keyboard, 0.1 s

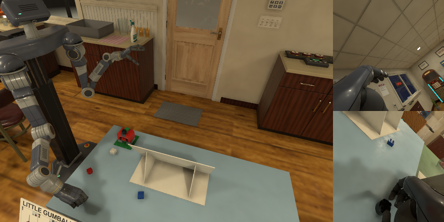R -414 934 459, 0 100 0, 99 0 -15, 12, tips 17 28 106, 18 66 108, 6 43 74, -10 41 66, -22 39 59. L -171 507 1264, 92 37 -7, -37 93 3, 96, tips 15 12 123, 21 -106 124, 4 -106 125, -13 -107 122, -28 -104 102. Base. Camera 955, 2 61 79, 100 -3 0

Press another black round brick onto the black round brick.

R> f2 x1
